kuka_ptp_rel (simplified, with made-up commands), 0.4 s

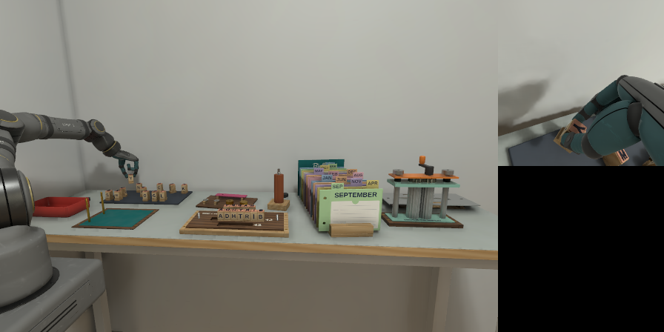R joints -52 63 -68 65 31 51 65, 654 112 76, 21 14 -97, 57 -82 0, 5, tips 13 27 105, 13 53 105, 6 37 55. Torso joints 442. Base. Camera -308 -474 292, 98 12 -18, 12 -99 -2

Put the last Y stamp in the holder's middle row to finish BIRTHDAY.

PTP_REL {A1 6.35, A2 -19.88, A3 16.42, A4 17.38, A5 3.29, A6 -18.51, A7 -39.62}
GRIP(0.0)
SET_middle({middle_x 0.1, middle_y 1.0, middle_z -0.7})
